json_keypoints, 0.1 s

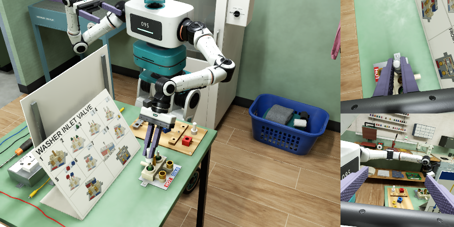R 306 -82 429, -2 99 -12, 100 3 3, 128. L 647 435 117, 50 7 -87, 14 -99 0, 15. Base. Camera 1347 1070 992, -64 -49 -59, -61 79 0
{"right": {"points": [309.0, -201.1, 443.5, 232.2, -84.0, 426.8, 380.0, -79.9, 431.8]}, "left": {"points": [587.2, 426.1, 221.2, 649.2, 417.6, 117.4, 644.4, 452.1, 117.5]}, "base": [0.0, 0.0, 0.000]}

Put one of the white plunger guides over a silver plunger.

{"right": {"points": [309.1, -201.0, 443.5, 232.2, -84.0, 426.8, 380.0, -79.7, 431.8]}, "left": {"points": [586.9, 425.8, 207.5, 648.4, 422.3, 103.8, 644.9, 447.1, 104.0]}, "base": [-0.2, -0.1, 0.000]}
